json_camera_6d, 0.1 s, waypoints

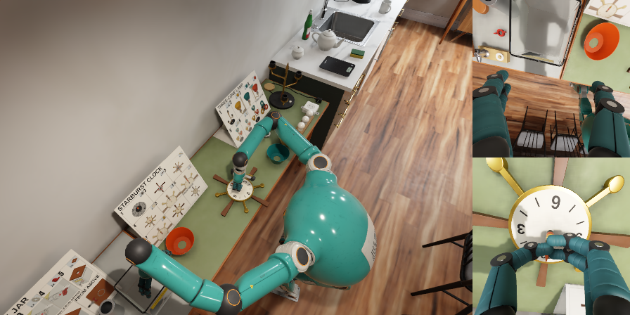R 16 153 1448, -1 61 79, -33 75 -58, 0, tips 0 -6 127, 12 2 128, -12 2 129. L -277 407 954, 0 60 80, 39 -73 55, 126, tips 0 75 145, 12 -74 147, -12 -74 147. Base. Camera 1298, 0 -60 -80
{"right": {"position": [0.016, 0.153, 1.448], "rotation": [0.943, 0.269, -0.197, -0.334, 0.747, -0.575], "gripper": 0.000, "thumb": [0.000, -0.006, 0.127], "index": [0.012, 0.002, 0.128], "middle": [-0.012, 0.002, 0.129]}, "left": {"position": [-0.277, 0.407, 0.954], "rotation": [-0.919, -0.314, 0.237, 0.393, -0.733, 0.555], "gripper": 0.126, "thumb": [0.000, 0.075, 0.145], "index": [0.012, -0.074, 0.147], "middle": [-0.012, -0.074, 0.147]}, "base": [0.000, 0.000, 0.000]}

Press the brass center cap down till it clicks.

{"right": {"position": [0.017, 0.155, 1.453], "rotation": [0.943, 0.267, -0.200, -0.334, 0.748, -0.574], "gripper": 0.000, "thumb": [0.000, 0.001, 0.124], "index": [0.012, -0.003, 0.126], "middle": [-0.012, -0.003, 0.126]}, "left": {"position": [-0.277, 0.406, 0.955], "rotation": [-0.919, -0.313, 0.238, 0.394, -0.733, 0.555], "gripper": 0.126, "thumb": [0.000, 0.075, 0.145], "index": [0.012, -0.074, 0.147], "middle": [-0.012, -0.074, 0.147]}, "base": [0.000, 0.000, 0.000]}
